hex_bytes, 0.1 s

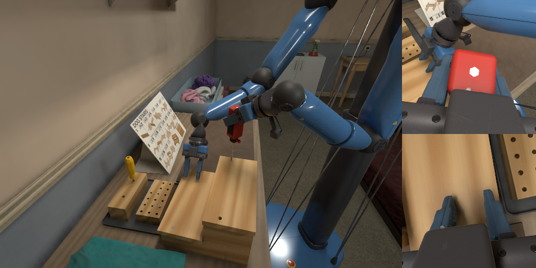R -36 565 614, -14 84 -52, -97 -1 25, 40. L 111 319 619, -47 62 63, 81 1 59, 46. Base. Camera 681, 0 52 85, 100 0 0

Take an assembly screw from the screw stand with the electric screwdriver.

8008008008008008009268028028078008008009D5800800800
